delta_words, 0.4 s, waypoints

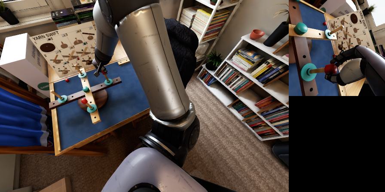R -236 444 431, 7 99 13, -85 -1 53, 22, tips 12 20 105, 20 53 106, 6 54 106, -8 36 47. Base. Head -52 59. Camera 667, 0 86 51, 100 0 0

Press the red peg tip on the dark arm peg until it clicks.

R right 2 up 17 near 3 tipnear 2 tipleft 1 open 10t500498499i500507499m500507500r500498506 B500500500 E500500
